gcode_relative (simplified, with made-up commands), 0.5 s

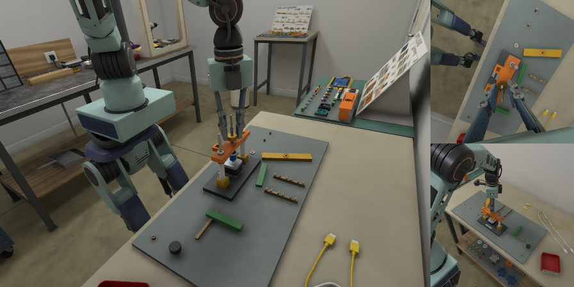R 443 -4 165, 0 0 -100, 76 65 0, 25. Base. Camera 714 -480 475, -48 70 -53, 85 53 -7

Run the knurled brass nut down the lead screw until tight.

G91 G1 X-0.8 Y0.8 Z-1.5 A0.0 B0.0 C-49.7 S20.4
